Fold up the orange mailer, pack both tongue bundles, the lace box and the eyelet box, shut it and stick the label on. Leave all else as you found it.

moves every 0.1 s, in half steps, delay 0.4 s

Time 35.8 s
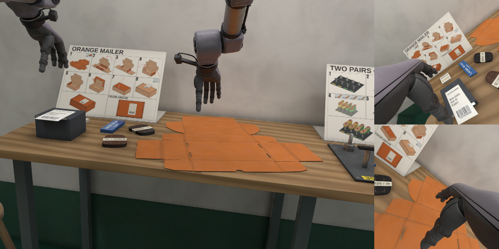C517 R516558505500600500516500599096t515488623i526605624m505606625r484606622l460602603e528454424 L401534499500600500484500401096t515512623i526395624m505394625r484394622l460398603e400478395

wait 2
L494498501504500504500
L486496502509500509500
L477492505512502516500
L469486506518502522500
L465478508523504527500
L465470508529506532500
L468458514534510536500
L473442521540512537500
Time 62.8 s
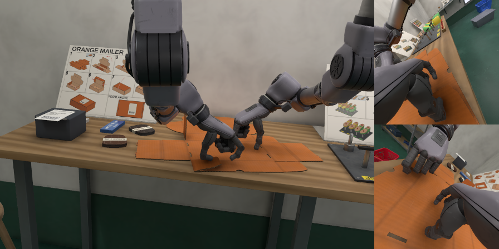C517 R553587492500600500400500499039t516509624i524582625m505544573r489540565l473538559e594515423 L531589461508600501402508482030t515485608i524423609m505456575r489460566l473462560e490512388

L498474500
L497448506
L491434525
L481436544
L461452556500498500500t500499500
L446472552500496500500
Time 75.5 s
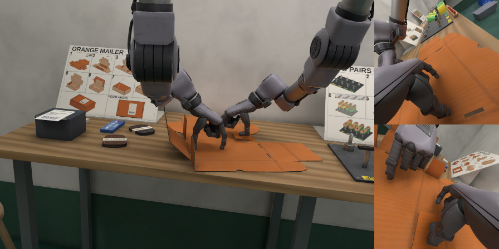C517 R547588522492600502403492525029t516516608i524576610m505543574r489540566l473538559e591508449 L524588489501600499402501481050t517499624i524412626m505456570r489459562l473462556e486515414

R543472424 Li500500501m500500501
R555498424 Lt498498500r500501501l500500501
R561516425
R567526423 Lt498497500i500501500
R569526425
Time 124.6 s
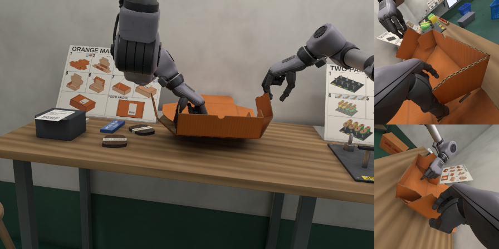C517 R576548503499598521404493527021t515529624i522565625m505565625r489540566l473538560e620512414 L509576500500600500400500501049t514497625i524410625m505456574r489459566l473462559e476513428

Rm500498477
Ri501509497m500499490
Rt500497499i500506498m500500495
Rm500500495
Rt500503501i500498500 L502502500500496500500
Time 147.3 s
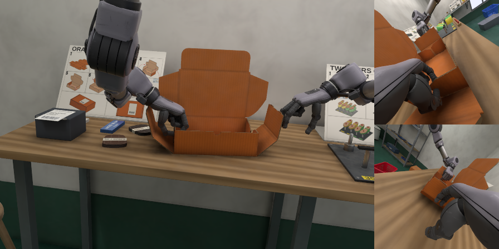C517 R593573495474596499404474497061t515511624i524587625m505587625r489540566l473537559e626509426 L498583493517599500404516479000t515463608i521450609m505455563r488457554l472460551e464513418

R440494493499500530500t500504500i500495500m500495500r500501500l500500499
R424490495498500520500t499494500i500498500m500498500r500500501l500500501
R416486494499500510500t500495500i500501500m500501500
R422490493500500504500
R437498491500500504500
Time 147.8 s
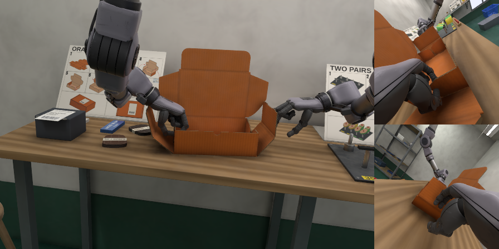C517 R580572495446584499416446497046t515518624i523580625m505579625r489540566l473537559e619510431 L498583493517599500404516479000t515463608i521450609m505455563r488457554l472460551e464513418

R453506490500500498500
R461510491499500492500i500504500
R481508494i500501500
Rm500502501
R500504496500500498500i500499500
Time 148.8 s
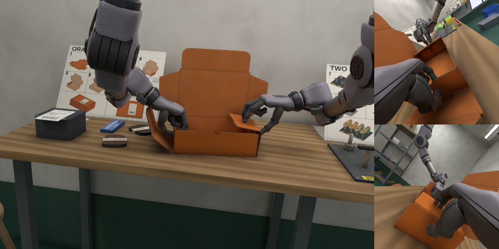C517 R559571494444583498417444497052t515514624i524580625m505580625r489540566l473537560e607514427 L498583493517599500404517479000t515463608i521450609m505455563r488457554l472460551e464513418

R485512494503500478500t501514498i500494499m500493499r500500497l500500497
R491512493505502478500t501510499r500500497
R495514493507502477500t500496500i500502500m500501501r500500502l500500502
R495516493507502477500t500501500i500500501m500500501l500500502
R495518493509504477500t500505499i500498500m500498500r500500501l500500501
R497518494510504479500r500500498l500500498
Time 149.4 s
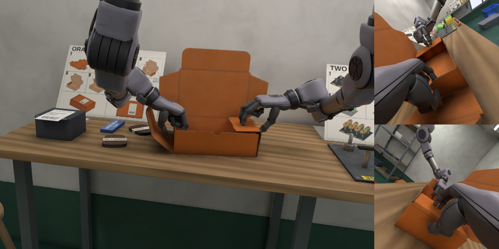C517 R557572494455589500411455497041t515520624i523575625m505576625r489540564l473538558e605514424 L498583493517599500404516479000t515463608i521450609m505455563r488457554l472460551e464513418

R501524494512504481500t500506500i500496500
R505528495514502484500t501505500m500497500r500501498l500501498
R507522493512502483500t501505500i500497500
R507512495510502483500i500496500m500498500
R504508496506502483500t500504500m500498500
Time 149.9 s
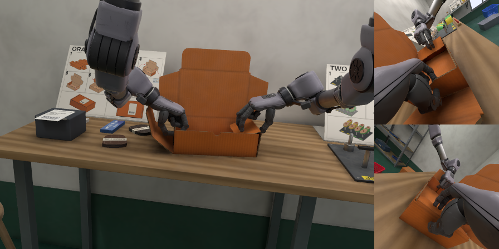C517 R557576493473596508404473497038t515521623i523574625m505575625r489540564l473537558e602515418 L498583493517599500404517479000t515463608i521450609m505455563r488457554l472460551e464513418

R506508497504500482500i500496500m500498500
R506508497502500484500
R508508499499500488500
hold
hold
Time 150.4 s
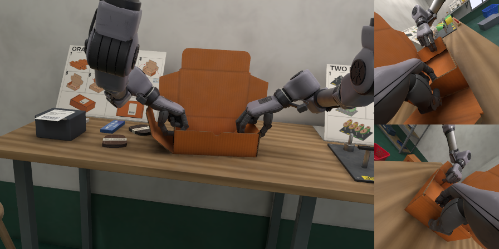C517 R558579493487598517401487497030t516528624i523573625m505572625r489541563l473538556e600515414 L498583493517599500404516479000t515463608i521450609m505455563r488457555l472460551e465513418

R506506497500500498500
hold
hold
R502500498500500500500 L502500498500500500500
hold
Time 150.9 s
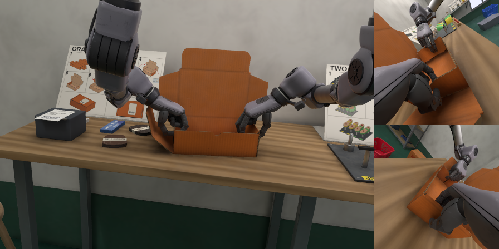C517 R558580493493598517400494497028t515529624i523572625m505572625r489541562l473538556e600515414 L498583493517599500404516479000t515463608i521450609m505455563r488457555l472460551e465513418

Rt500503499i500494499m500496499 L502502498
hold
hold
Rt500502500
Rt500503500i500495500m500497500r500500499
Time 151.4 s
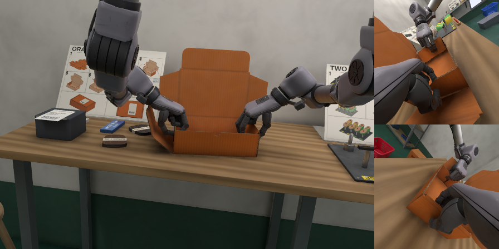C517 R558580493493598518400494497028t515529624i523571625m505571625r489541563l473538556e599516413 L498583493516599501403516480000t515463608i521450609m505455563r488457555l472460551e464513418

Rt500504499i500494499l500500499 L502508498496500500500t503484491i499515489
R506502501500500504500t501506498i499493498m500495499r500500498 L503518494492500497500
R508504501t501508498i499492498m500494498 L503526492490500497500
R508504501500500498500t501508498i499492498l500500499
R508504499499500494500t501508498i499491498m500494498r500500499
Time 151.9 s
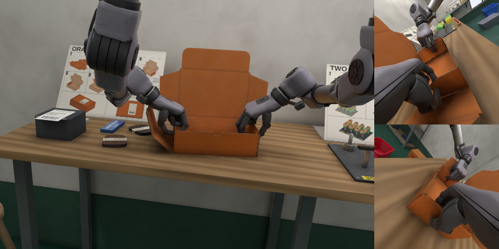C517 R558580493494598517400494497023t515531623i523570626m505569625r489541562l473538556e599515413 L498583493517599500403516480000t515463608i521450609m505455563r488457556l472460551e464513418

Rt501509498m500493498
Ri499490498l500500499
R506502499500500498500t501510497i499489498m500492498r500500499
Rt501511496m500491497l500501499
R504504498t501512496i499488497l500501499
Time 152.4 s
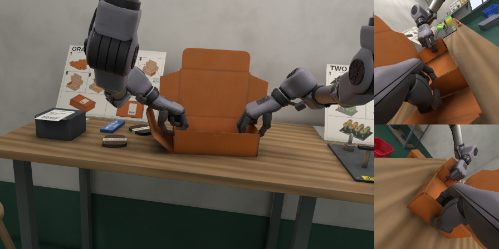C517 R559580493494598517400494497019t515534623i522569625m505568625r488541560l473538555e600515414 L497583493518598500404517479000t515463608i521450609m505455563r488457556l472461550e465513418

Rt502513496m500491497r500501499
Rt502514495i499488496m500491496l500500499
R506502499499498510500m500490496
R510500499499498526500t502516494i499487496r500500499
R512500499498500536500t503518493i499486496m500489496
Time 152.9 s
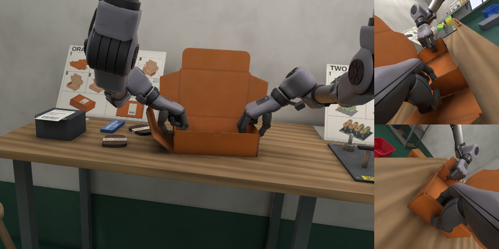C517 R559580493494598517400495497017t515535623i522568625m505567625r488541559l473539554e600515414 L498583493518598500404517480000t515463608i521450609m505455563r488457556l472461550e465513418

R512502499498502538500
R512502499498500536500t503520493i499485496m500488496r500500499l500501499
R512502499498500534500t503521492m500487495
R508506499498500516500t503522491i499485495m500486494r500500498l500501499
R502512496501502490500
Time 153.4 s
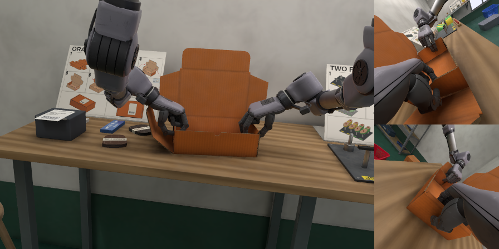C517 R559580493476596516403476497015t515535622i522566625m505566624r488542558l473539553e604515416 L498583493518598500404517480000t515463608i521450609m505455563r488457556l472461550e465513418

R499518494501502474500
R497526494499502470500
R497532492499500478500
R499538490498500486500
R499538488m500492497l500500499
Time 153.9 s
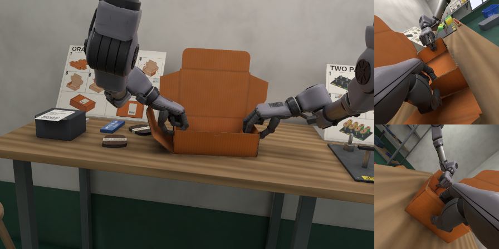C517 R559580493466592517406466497013t515537622i522565625m505565625r488543556l472540552e605515416 L498583493518598500404517480000t515463608i521450609m505455563r488457556l472461550e465513418

R499536488
Rr500499500
hold
hold
R497528490 L499516494492500499500
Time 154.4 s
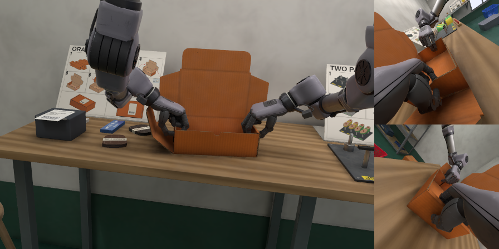C517 R560581493479596520402479496004t516539621i521558623m505559623r488544556l472540551e603515414 L498584493518598500404517480000t515463608i521450609m505455563r488457556l472461550e465513418

R497524492 L500508496496500500500t503485492i499514490l500499501
R497522492 L502504498t501493497i499507496
Lt500501500i500501500l500500499
L500504498496500498500i500499500
Lt500501500l500501500
Lt500501500i500498500
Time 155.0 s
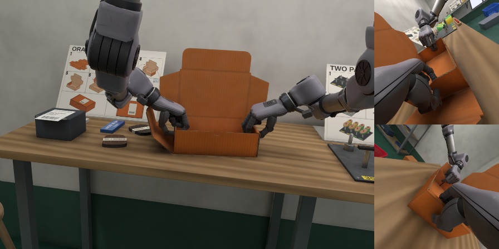C517 R560581493479596519402479496004t515540621i522559623m505559623r488544557l472540551e603515414 L499584493517598501404517479000t515463608i521450609m505455563r488457556l472460550e465513418

Lt500502500i500498500
Lt500506501i501493500m500500502r500501501l500500502
Lt500509501i501489500m500501506r500501505l500501503
Lt500511501i501487500m500502507l500501507
Lt501509500i501489500m500501507r500504507l500501507
Li501493500m500500505r500502508l500500510
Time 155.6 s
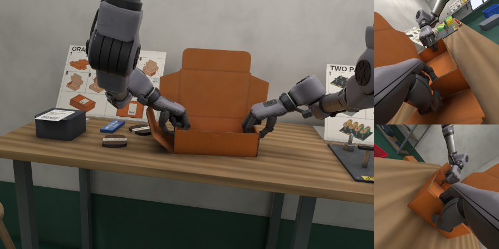C517 R560581493479596519402479496004t515540621i522559623m505559623r488544557l472540551e603515415 L499583493518598501404518479001t515467608i521446609m505455563r488457556l472461550e465513418

Lt500501499m500499505r500500507l500500505
Lr500499508l500500501
Lt500500499i500498500m500500504r500500507
L496488498496500502500t500504500i500495500
L496458498t500502500i500499500m500500503
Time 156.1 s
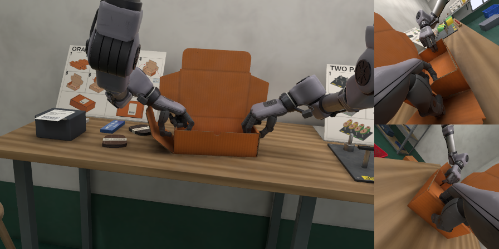C517 R560581493479596519402479496004t515540621i522559623m505559623r488544557l472540551e603515415 L499583493519598501404519479019t515478609i523431609m505456572r489460564l473462561e465513418

L498424498498504500500t500503500i500497500m500500501r500500499
L498402496500512500500t500504500i500495500m500500499r500500496
L491400493500516500500
L481408494502518500500
L455432493502514500500m500500499r500500499
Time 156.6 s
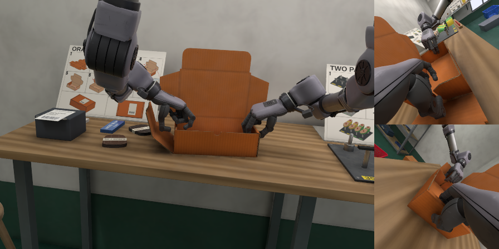C517 R560581493479596519402479496004t515540621i522559623m505559623r488544557l472540551e603515415 L499574493518598500404518480023t515480608i523428610m505456576r489460570l473462560e463513416

L424458493500510500500
L402480491
L396488492500506500500
L410494494
L428496496500504500500
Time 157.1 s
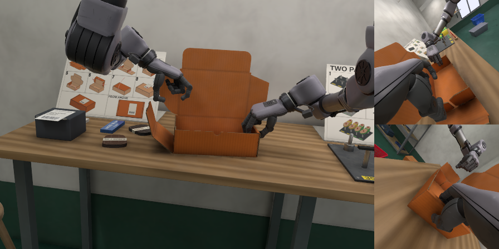C517 R560581493479596519402479496004t515540621i522559623m505559623r488544557l472540551e603515415 L490554492517598500402517493029t515484608i524423610m505456574r489460566l473462560e451509416

R497522492 L456498495
hold
L496502498
hold
hold
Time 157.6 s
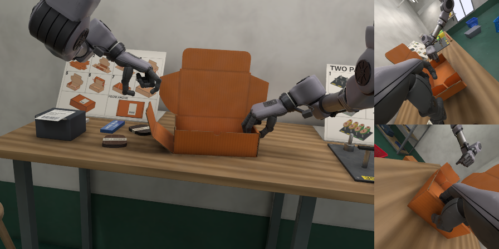C517 R560581493479596519402479496004t515540621i522559623m505559623r488544557l472540551e603515415 L469551492518598499402518497029t515484608i524423610m505456574r489460566l473462560e437502417

Lt500501502i500498503m500500502
Lt500506509i501491511m500498515
Lt500516515i501481515m500484537
Lt500522513i502479511m500451547
Lt500521505i501485504m500442533
Lm500460512
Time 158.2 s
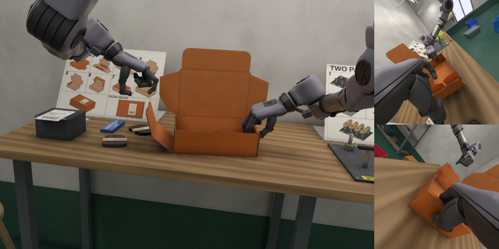C517 R560581493479596519402479496004t515540621i522559623m505559623r488544557l472540551e603515415 L469551492518598499402518497033t515486611i524419614m505457579r489460566l473462560e437502417

Lt500506499i500496499m500479501
Lm500492500
hold
Lt501495501i500501500m500500499
L480506496t501492502i500504501m500504500
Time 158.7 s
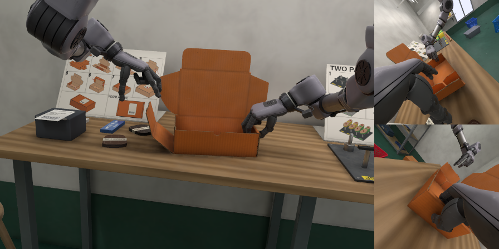C517 R560581493479596519402479496004t515540621i522559623m505559623r488544557l472540551e603515415 L469551492518598499402518497096t515511623i526396625m505399625r489460566l473462560e437502417

L454516497502500500500t500489501i499507501m500508500
L442534495t500489500i499509500m500510500
L446550496t500489500i499510500m500511500
L466572496500500498500t500490500i499510500m500511500
L488586499502500496500t500490500i499510500m500511500
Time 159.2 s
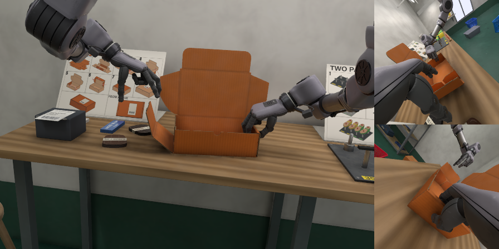C517 R560581493479596519402479496004t515540621i522559623m505559623r488544557l472540551e603515415 L465553491518598500402518497091t515504625i525399625m505398625r489460566l473462560e436501417

L510580497501500490500t500494500i499511500m500511500
L522554501502500484500t500495500i500504500m500505500
L530526501501500478500t500497500i500504500m500505500
L538506500501500472500t500501500i500501500m500501500
L542496499502500468500t500494499i500505499m500505499r500500499l500500499
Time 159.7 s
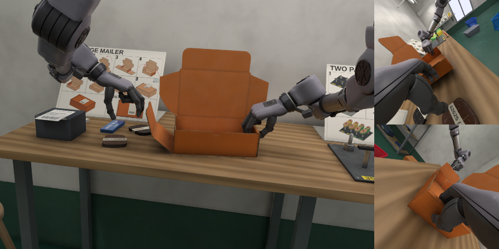C517 R560581493479596519402479496004t515540621i522559623m505559623r488544557l472540551e603515415 L459571491523597501403523497058t515489625i524416625m505416625r489460566l473462560e440502423

L544494499502500466500t501483498i499510499m500509498r500500497l500500497
L558494501501500470500t501478497i499512499m500511498
L580492501501500476500t500504501i500498501m500498501r500500501l500500501
L587490500500502486500t499514501i501492501m500490502
L585490498t499509501i500498500m500495502
